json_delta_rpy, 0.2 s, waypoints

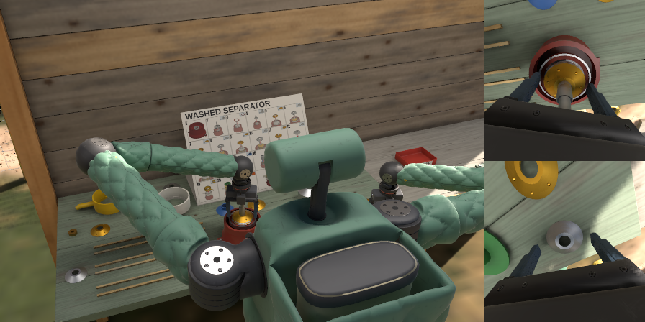R 490 -550 35, 0 1 -100, -30 -95 -1, 97. L 609 0 111, 0 0 -100, -38 -92 0, 89. Base. Camera -657 407 1199, 80 -26 -54, -32 -95 -2

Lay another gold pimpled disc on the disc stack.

{"right": {"position": {"x": 0.7, "y": 0.7, "z": -19.1}, "rotation": {"roll": 0.1, "pitch": -0.3, "yaw": -0.1}}, "left": {"position": {"x": -0.1, "y": -0.1, "z": 0.5}, "rotation": {"roll": 0.0, "pitch": -0.1, "yaw": 0.0}, "grip": 0.88}, "base": {"forward": 0.1, "left": 0.0, "turn_left": 0.0}}
